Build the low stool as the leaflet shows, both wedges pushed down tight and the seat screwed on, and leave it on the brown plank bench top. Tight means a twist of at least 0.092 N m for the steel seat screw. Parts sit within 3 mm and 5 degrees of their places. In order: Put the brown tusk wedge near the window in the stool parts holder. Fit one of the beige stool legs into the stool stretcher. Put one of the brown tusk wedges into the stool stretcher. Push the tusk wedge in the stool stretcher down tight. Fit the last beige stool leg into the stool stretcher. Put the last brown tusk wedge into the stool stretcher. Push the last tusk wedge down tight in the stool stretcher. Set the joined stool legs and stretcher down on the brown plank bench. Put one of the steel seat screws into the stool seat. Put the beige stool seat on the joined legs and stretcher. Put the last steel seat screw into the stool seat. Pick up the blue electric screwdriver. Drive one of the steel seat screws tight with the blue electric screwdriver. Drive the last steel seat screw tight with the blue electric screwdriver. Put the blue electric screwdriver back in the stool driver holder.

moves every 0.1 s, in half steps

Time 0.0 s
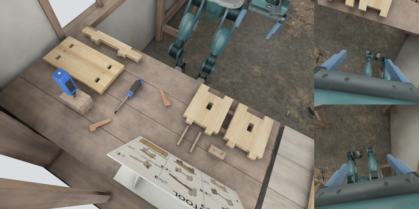C563 R537627474500600500412500548110e479602512 L602624397500600500413500549110e670592418

hold
B503500500
B510501500
B520501499
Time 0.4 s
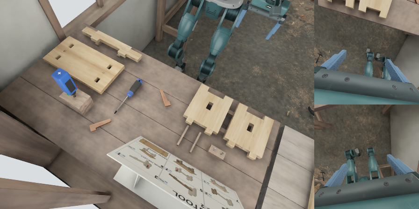C563 R536627472500600500412500548110e479602511 L601624395500600499413500549110e669592416

B531502499
B541502499
B549503499
B556503498
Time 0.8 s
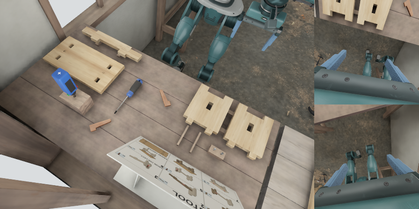C563 R528627456500600500413500549110e472602497 L592624379500600499413500549110e662592402

B562503498
B567504498
B569504498
B571504498
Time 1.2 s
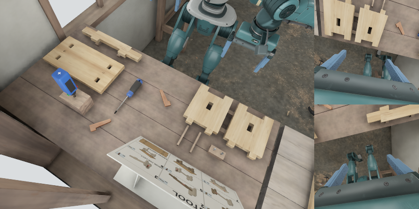C563 R515627431500600500413500549110e459602473 L579624353500600499413500550110e649592377

B570504498
B568504498
B565504498
B560503498
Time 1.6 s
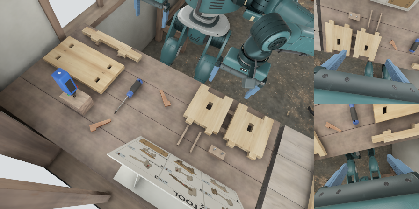C563 R502627406500600500413500550110e446602448 L566624328500600500413500550110e636592351

B553503498
B546502499
B537502499
B528502499
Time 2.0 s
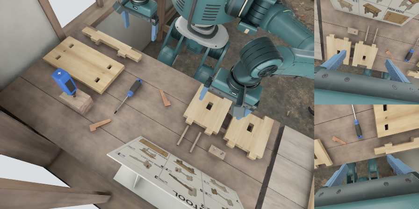C563 R494627391500600501413500550110e437602431 L557624313500600500414500550110e626591333

B517501499
B507500500
hold
hold
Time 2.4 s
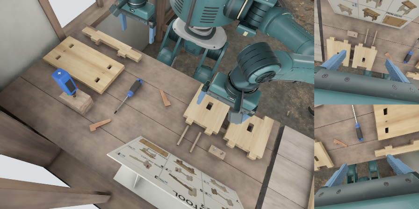C563 R492627388500600500413500550110e435602427 L555624309500600499414500550110e624592329

hold
hold
hold
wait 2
R504502500500500498500
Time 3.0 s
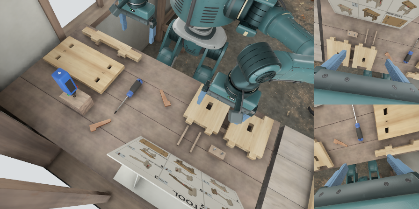C563 R492627388500600500413500550110e435602427 L555624309500600499414500550110e624592329

R512504501501500494500
R520506502503502488500e498506502
R526506504506504481500e497502506
R535508505506504477500e497506506
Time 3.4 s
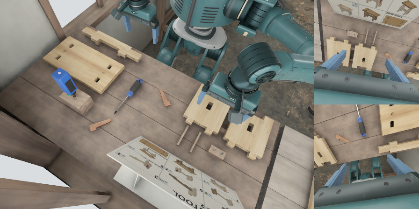C563 R496628388508600503414505551110e435602427 L555624309500600500414500550110e624592329

R545508506508504473500e496510504
R553506507509508467500e497512506
R559500507512510461500e497510508 Le502498502
R563494506514512459500e495514509
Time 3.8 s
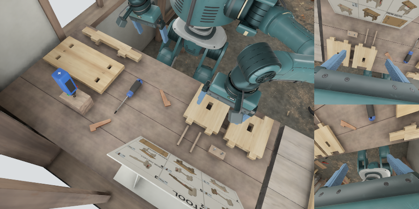C563 R506629390531595509420521556110e434604428 L555624309500600499414500550110e624591329

R569486504518516454500e497512508 Le500504500
R572476501519522448500e495512511
R572470495523526446500e493516513
R569458488527530443500e495516512
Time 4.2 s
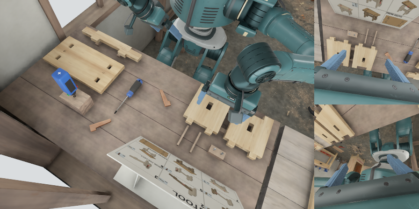C563 R523624390567573514444537574110e433607430 L555624309500600499414500550110e624592329

R562448478531534441500e495520512
R553440467535538439500e493520517
R540438452538542436500e494524519
R524432436542548436500e495520516
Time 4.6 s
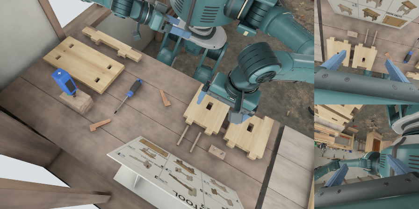C563 R534611382594533505484531594110e432611433 L555624309500600499414500550110e624591329

R507438419547554438500e494524521
R485448403551556439500e494522521
R464462393555558441500e496518518
R441486383559562442500e494522523
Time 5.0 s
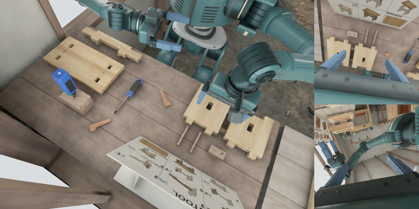C563 R530601361595496470530489595110e432615436 L555624309500600499414500550110e624591329

R421510379563566442500e496524522
R405522378565566444500e497520516
R396510377565564440500e504514496
R388500376566562432500
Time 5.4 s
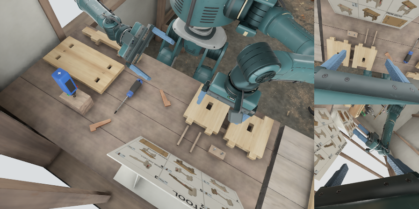C563 R510603335566487426549433556110e431619438 L555624309500600499414500550110e624592329

R389510390564558430500
R389530406564558430500
R393550425566556430500e512512475
R405568446566552432500e512516477
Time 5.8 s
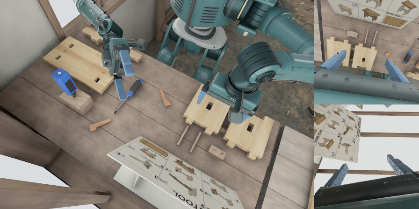C563 R487611316528506404517401499110e433620433 L555624309500600499414500550110e624591329

R419582467566550436500e510512479
R435590488565548440500e514510473
R450590505563544442500e512508477
R460592520563542446500e510508481
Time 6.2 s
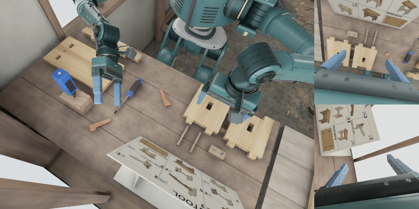C563 R474630314507544411468416456110e436623429 L555624309500600499414500550110e624591329

R471584533562540450500
R484578544560538456500
R495566551557536461500
R501556554555532465500e510506483
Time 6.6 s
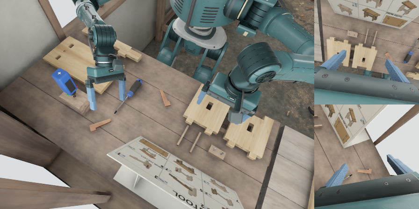C563 R471645324505577436432455441110e437623425 L555624309500600499414500550110e624591329

R505544558551526469500
R513536559548522474500
R513526555544520478500
R515518551541516482500
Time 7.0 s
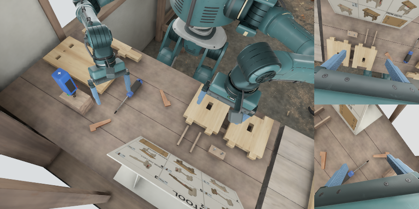C563 R473652334511591461419485443110e439623423 L555624309500600499414500550110e624591329

R512512547537514485500e509506487
R499506536527516489500e505502491
R475498516516522499500
R462490503507524505500
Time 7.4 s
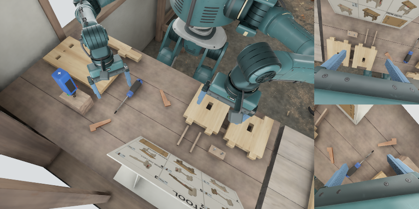C563 R471653341513597478411502455110e440623421 L555624309500600499414500550110e624591329

R466492499503520506500
R478494498500512504500
R488496499500506502500
hold
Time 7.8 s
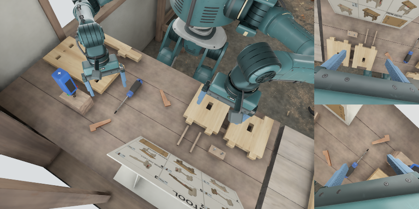C563 R467652341509597478407500462110e439622421 L555624309500600499414500550110e624591329

hold
hold
R491516485
R481532470
R472550452
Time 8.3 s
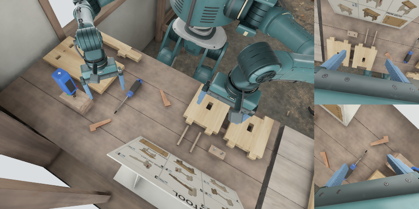C563 R465655338509597478407500462110e440622420 L555624309500600499414500550110e624591329

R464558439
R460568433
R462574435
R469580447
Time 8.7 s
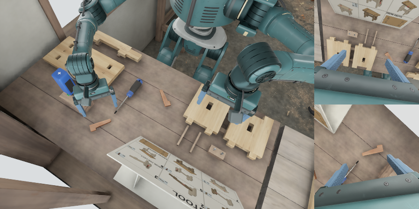C563 R458668325509597478407500462110e447625412 L555624309500600499414500550110e624591329

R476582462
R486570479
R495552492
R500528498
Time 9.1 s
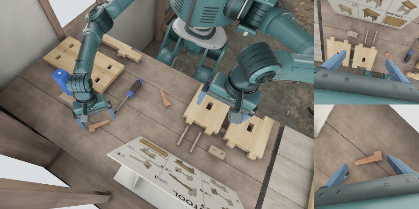C563 R455681320509597478407500462110e453630407 L555624309500600499414500550110e624591329

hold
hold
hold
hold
